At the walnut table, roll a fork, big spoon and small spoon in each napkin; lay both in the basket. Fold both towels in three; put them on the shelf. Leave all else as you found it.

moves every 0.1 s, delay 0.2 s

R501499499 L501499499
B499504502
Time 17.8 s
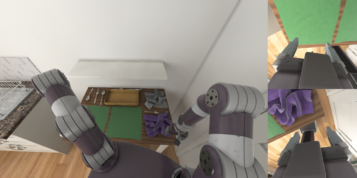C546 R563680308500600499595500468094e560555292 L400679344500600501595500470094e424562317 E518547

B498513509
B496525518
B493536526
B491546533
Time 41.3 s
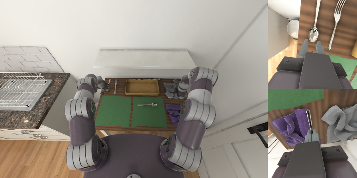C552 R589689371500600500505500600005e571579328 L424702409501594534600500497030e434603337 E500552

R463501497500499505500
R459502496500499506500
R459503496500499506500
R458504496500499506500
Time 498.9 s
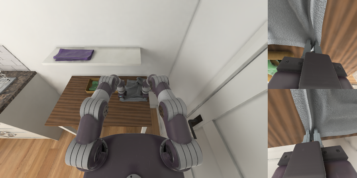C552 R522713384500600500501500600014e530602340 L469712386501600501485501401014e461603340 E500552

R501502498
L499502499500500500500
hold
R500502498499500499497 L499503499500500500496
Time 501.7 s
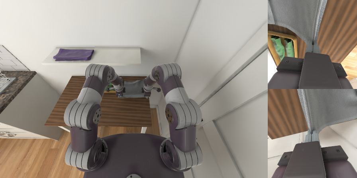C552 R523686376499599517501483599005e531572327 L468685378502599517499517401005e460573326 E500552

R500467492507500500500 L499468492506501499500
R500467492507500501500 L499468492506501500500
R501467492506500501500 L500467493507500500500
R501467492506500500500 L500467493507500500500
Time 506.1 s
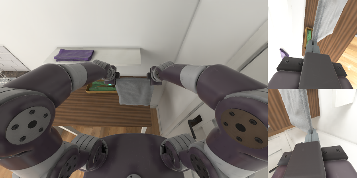C552 R523615360493581558501441581005e543536266 L468613362507581558499558419005e449537268 E500552

hold
hold
hold
hold
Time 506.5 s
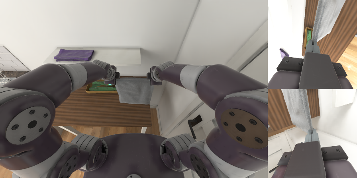C552 R523615360493581558501441581005e543536266 L468613362507581558499558419005e449537268 E500552

B495506500
B486516500
B477528499
B471537499
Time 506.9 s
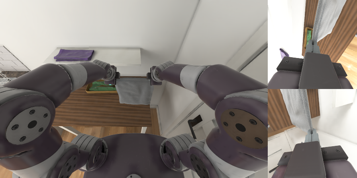C552 R522615360493581558501442581005e542536265 L468614362507581558499558419005e448537267 E500552

B466543500
B464545500
B465544499
B469539499
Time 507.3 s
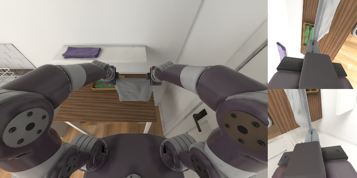C552 R522614359493581559501441581005e542536266 L468613361507581558499559419005e449537267 E500552

B475530499
B483520500
B493509500
hold
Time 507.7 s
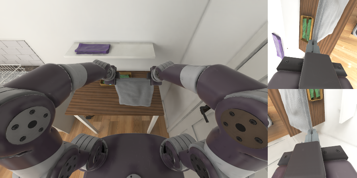C551 R523614360493581559501441581005e544536267 L469613362508581558499559419005e451537269 E500552

hold
hold
hold
hold
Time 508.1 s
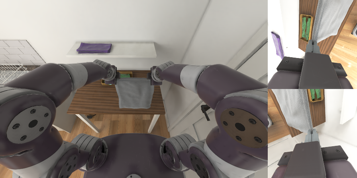C552 R523615360493581558501442581005e542536266 L468613362507581558499558419005e449537268 E500552

hold
hold
hold
hold
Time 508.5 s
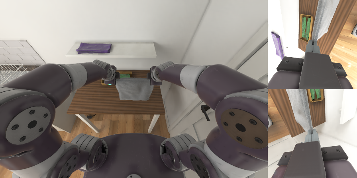C552 R523614360493581559501441581005e543536267 L468613362507581558499559419005e450537268 E500552

hold
hold
hold
R500499499 L500499499
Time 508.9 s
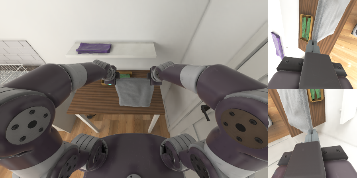C552 R523615360493581558501441581005e542536266 L468613362507581558499558419005e449537268 E500552

hold
hold
hold
hold
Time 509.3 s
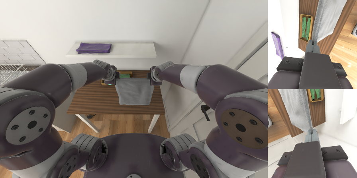C552 R523615360493581558501441581005e543536266 L468613362507581558499558419005e449537268 E500552

hold
hold
hold
hold
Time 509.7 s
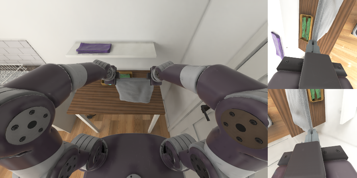C552 R523615360493581558501441581005e543536266 L468613362507581558499558419005e449537268 E500552

hold
hold
hold
hold
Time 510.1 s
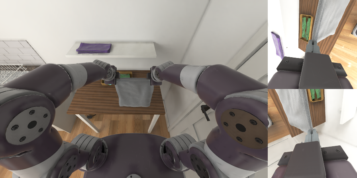C552 R523615360493581558501441581005e543536266 L468613362507581558499558419005e449537268 E500552

hold
hold
hold
hold
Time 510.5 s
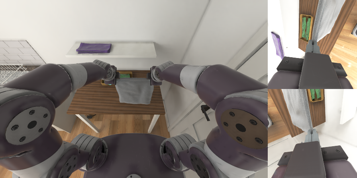C552 R523615360493581558501441581005e543536266 L468613362507581558499558419005e449537268 E500552

hold
hold
hold
hold
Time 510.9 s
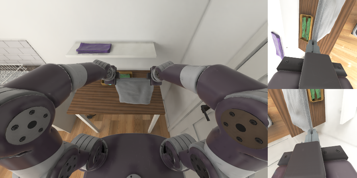C552 R523615360493581558501441581005e543536266 L468613362507581558499558419005e449537268 E500552

hold
hold
hold
hold
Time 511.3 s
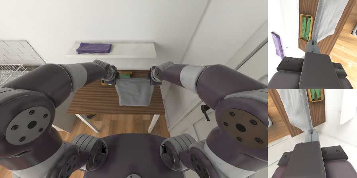C552 R523615360493581558501441581005e543536266 L468613362507581558499558419005e449537268 E500552

hold
hold
hold
hold
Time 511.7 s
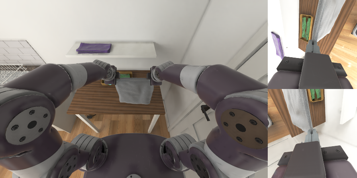C552 R523615360493581558501441581005e543536266 L468613362507581558499558419005e449537268 E500552

hold
hold
hold
hold
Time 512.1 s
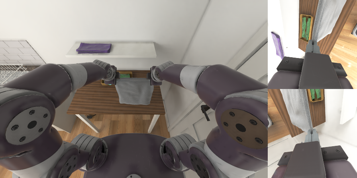C552 R523615360493581558501441581005e543536266 L468613362507581558499558419005e449537268 E500552

R500500498500500500500 L500501498500500500500
R500502496499500500500 L500502495499500500500
R500504492498500500500 L499503492498500500500
R500505490498500500500 L499505489498500500500
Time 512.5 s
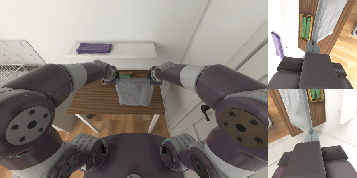C552 R522615359493581558501442581005e543536266 L468614361507581558499558419005e449537267 E500552

R501506488497499500500e501501498 L500507487497499500500e499495497
R501508487496499500500 L500508485496499500500e500494498
R500509487496500500500 L500509486496500500500
R500510488497500500500 L500510488497500500500
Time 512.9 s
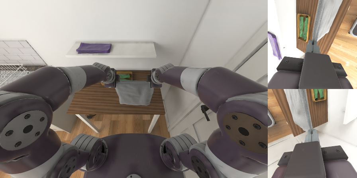C552 R523617356493583555501445583005e543537265 L468616358507583555500555417005e449537266 E500552

R500511490497500500500 L499511489497500501500
R500512491497500500500 L499512490497500501500
R500513493497500499500 L500512493497499500500
R500513496497500499500 L500513496497499500500
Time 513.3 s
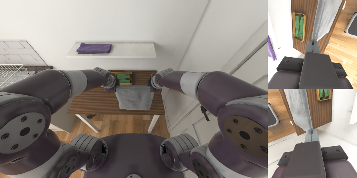C552 R523623351492586551501449586005e543537264 L468622352507586551499551414005e449537266 E500552

R500513500 L500513499498500500500
R500512503499500500500 L500512503498500500500
R500510507499500500500 L499510507
R500508510499500500500 L499508510
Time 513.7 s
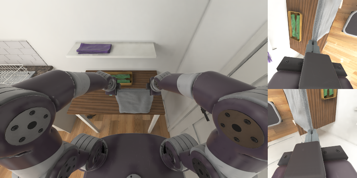C552 R522629349493588548500452588005e542538268 L468627350507588548500548412005e449537268 E500552

R501506512 L500507512
R501505513499501499500 L500505513499500501500
R500505514 L500504513
R500505513499500500500 L500505513
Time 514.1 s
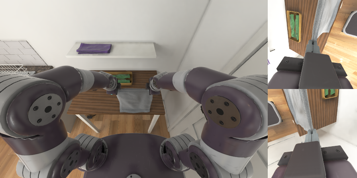C552 R523633354493588546500454589005e540539276 L468632355506588546500546411005e452538277 E500552

R501506512499500500500 L499507513499500500500
R500507512 L499508512
R500509511499500499500 L500508510499499501500
R500509510 L500509510499499501500
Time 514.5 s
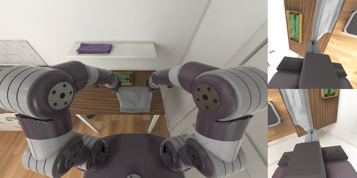C552 R523635359494589545501455589005e539540281 L468634361506589545499545411005e453540282 E500552

R501509510499500500500 L500510510499500500500
R501510510 L500510510499500500500
R500510510498500500500 L500510509499500500500
R500510509 L499509509499500501500
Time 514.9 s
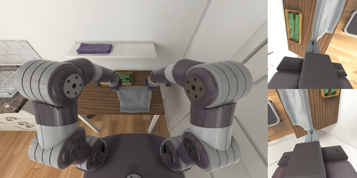C552 R523640364494590543500457590005e538542288 L468639366505590543499543410005e454542289 E500552

R500509508499501499500 L499509508499500501500
R500507507 L500508507498500500500
R500505504499500500500 L500505505
R501503503 L500503502
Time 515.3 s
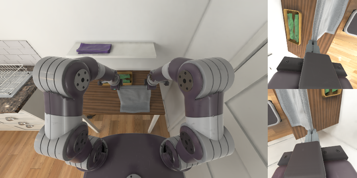C552 R523645369495591541501459591005e536545295 L468644370505591542499542409005e455545296 E500552

hold
L500499499
L499499499
hold
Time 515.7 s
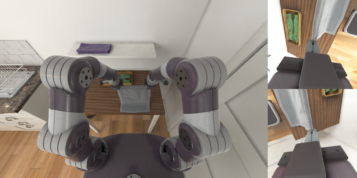C552 R523647371495591541500459591005e536546298 L468645372505591541499541409005e455546298 E500552

hold
hold
hold
hold
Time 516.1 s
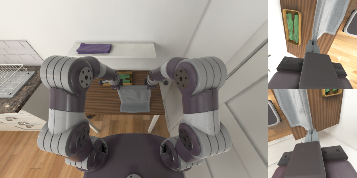C552 R523647371495591541501459591005e536546298 L468645372505591541499541409005e455546299 E500552

hold
hold
hold
hold
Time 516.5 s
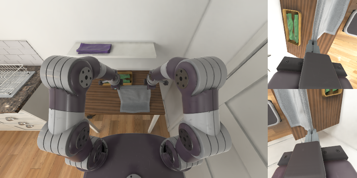C552 R523647371495591541501459591005e536546298 L468645372505591541499541409005e455546299 E500552

hold
hold
hold
hold
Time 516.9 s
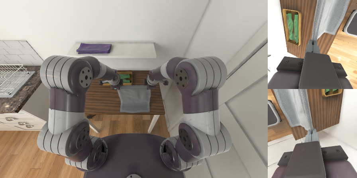C552 R523647371495591541501459591005e536546298 L468645372505591541499541409005e455546299 E500552

R500501501e500507500 L500501501e500507499
R500504504 L500504504499499501500
R500508507499500499500 L500507508
R500510511498500499500 L500510511499500500500
R501513513 L499514513498500500500
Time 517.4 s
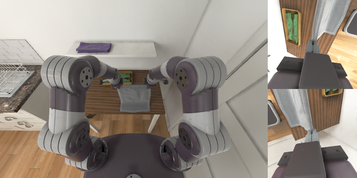C552 R523646373495591540500459591005e536546298 L468645374504592540500540408005e456546299 E500552

R501514515499501500500 L499515515
R501514515498501499500 L500515515499500501500
R501514514498500499500 L500514515499500501500
R501515514 L500514515498499501500
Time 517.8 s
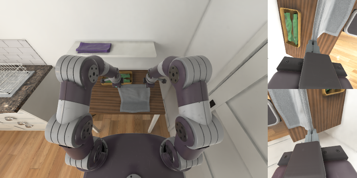C552 R523653379496593538501462593005e535551306 L468652380504593538500538407005e457551307 E500552

R500515515499500500500 L500514515
R500515515498500499500 L500515516499500500500
R501515515498500499500 L499515516499500500500
R501515515 L499515515498500501500
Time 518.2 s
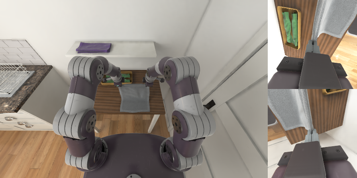C552 R523659386497594535500465594005e534557314 L468658387503594535500535406005e458557315 E500552

R500514515499501500500 L499515515
R500514515499501499500 L500514515499499500500
R501515515499500499500 L500514515499499500500
R501515515 L499515515
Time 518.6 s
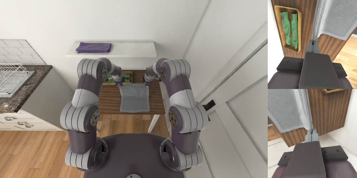C552 R523667393497595533501467595005e533564321 L468665394503595532500533405005e458565323 E500552

R501515515499500500500 L499515516
R501515515 L500515515500500501500
R501515515 L500515515499500501500
R501515515 L500515515
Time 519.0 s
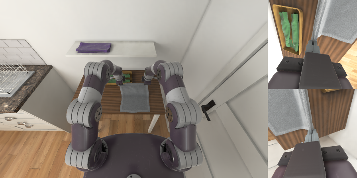C552 R523674400498595531500469595005e533573328 L468673402502595531500531405005e459573329 E500552

R500515515500500499500 L499515515
R500515515499500499500 L499515515500500500500
R500514515 L499515515
R501513514 L499514514
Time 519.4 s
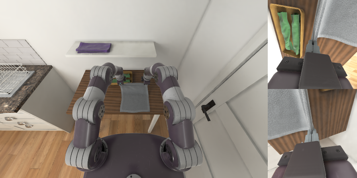C552 R523681407498595530500470595005e532582334 L468680409502595530500530405005e459583335 E500552

R501511512500501500500 L500511512500500501500
R501508508 L500508508
R501505504500500500500 L499504505
R500501502 L499501501
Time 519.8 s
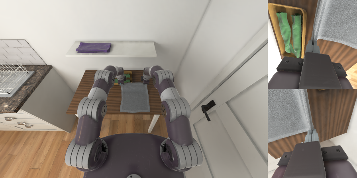C552 R523687413498596529500471596005e532592338 L469686415502596529500529404005e459593339 E500552

R500499500
L499499499
L499499499499500500500
hold
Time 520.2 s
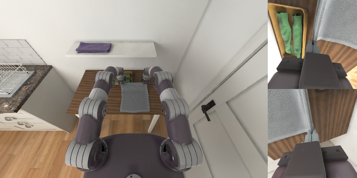C552 R523688414498596529500471596005e532595339 L469687416502595530500530405005e459596340 E500552

hold
R501499496499500499500 L500499496
R502500493498500499500 L501500494499499501500
R502502490497500500500 L501502490497499501500
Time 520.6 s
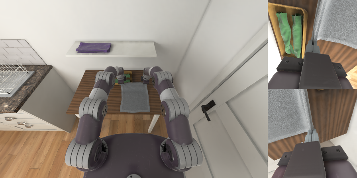C552 R523688414498596529500471596005e532595339 L468687416502596529500529404005e459596340 E500552

R503504487496501500500 L501504487496500500500
R504506484494501499500 L502505485495500500500
R504507483494500499500 L502507484494500501500
R503509484494500500500 L502509484493500501500
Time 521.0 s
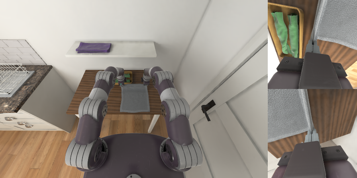C552 R524690410499597525501475597005e533594339 L469689412502597525500525403005e460595340 E500552

R503510484493500500500 L502510484493500501500
R504512485493500499500 L502511485494500501500
R504512486493500499500 L502512485494500501500
R503512486493500499500 L502513485493500501500
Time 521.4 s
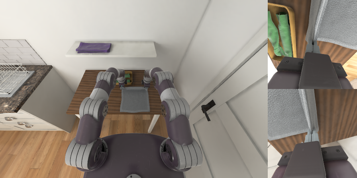C552 R525694403499599516500484599005e533595339 L470693406501599516500516401005e461596340 E500552

R503513486494500499500 L502513486493500500500
R503513488495500499500 L502513488494500500500
R503514489495500499500 L501514488495500501500
R502514490495500500500 L501514490496500501500
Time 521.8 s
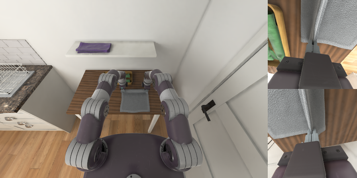C552 R526700398500600507500493600005e533599340 L471699401501600507500507400005e462600340 E500552

R502514492496500500500 L500514492497500501500
R501513494 L500513494498500500500
R501512496499501499500 L500512496498500500500
R501509497 L499509497
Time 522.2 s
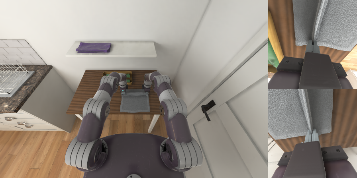C552 R527706395500600501500499600005e533604341 L472705397500600502500502400005e462606341 E500552

R500505498499500500500 L499506498
R500502499
hold
hold
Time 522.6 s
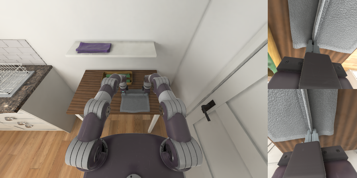C552 R527710394500600500501500600005e533608341 L472709397500600500500500400005e462610342 E500552

hold
R500499498500500499509 L500501497500500501508
R500499498500500499510 L500501497499500501510
R500499497501500500507 L499501496499500500507
R500499496501500500508 L499500495500500500508
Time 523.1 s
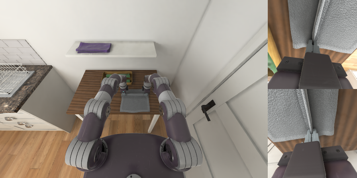C552 R527710394500600499501501600006e533608341 L472709397500600501500501400006e463609342 E500552

R500500495 L500499493
R500500494500500500510 L500499493500500500516
R500500493 L500499493
R500500493500500500510 L500500493500500500510
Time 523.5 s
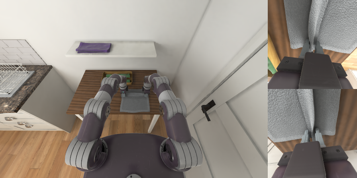C552 R527711393501600500501500600023e533607341 L472709395500600500500500400023e463609341 E500552

R500499494 L500500494
R500499493500500500510 L500499494500500500510
R500500493 L500499493
R500499494500500500503 L500498493500500500503
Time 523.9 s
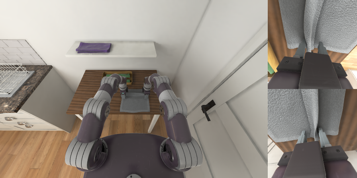C552 R527711391501600500501500600043e533605340 L472710393500600500500500400043e463607341 E500552

R500495495 L500495495
R500491496500500500497 L500491497500500500497
R500488497 L500487497499500500500
R500485498499500500493 L500484497499500500495
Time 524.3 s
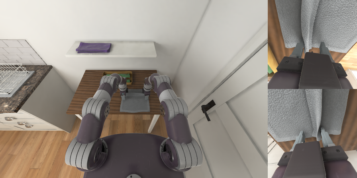C552 R527710389501600500501500600056e533603340 L472709391500600500500500400056e463604340 E500552

R500483497498500500500 L500484497498500500500
R500483498498500500500 L500484498
R500487498498500500500 L500487499498500500500
R500491499 L500491499
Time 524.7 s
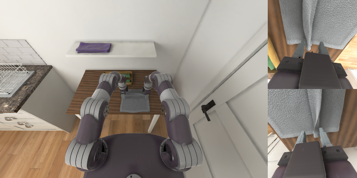C552 R527705388500600499501501600048e533598339 L472703390500600498500498400048e463599340 E500552

R500496498499500500500 L500496499
R500498499499500500497 L500498498500500500497
R500499499
L500499499
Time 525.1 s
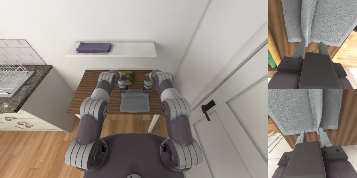C552 R527701388500600497501503600048e533596339 L472699390500600496500496400048e463597339 E500552

hold
hold
B501500500
B508500500
